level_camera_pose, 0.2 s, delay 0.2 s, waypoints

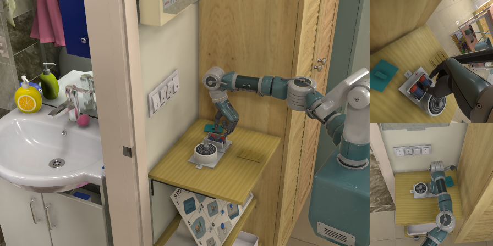R 126 1081 1665, -34 94 -4, 91 32 -26, 12, tips 15 28 124, 15 66 125, 7 44 74, -10 40 66, -21 39 60. Base. Camera 1155, -1 53 85, 100 1 0
R532770666466594496591532474012t500500500i500500500m500500500r500500500l500500500 B500500500

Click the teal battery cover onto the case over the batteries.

R531768671472596505593525527012i501500500
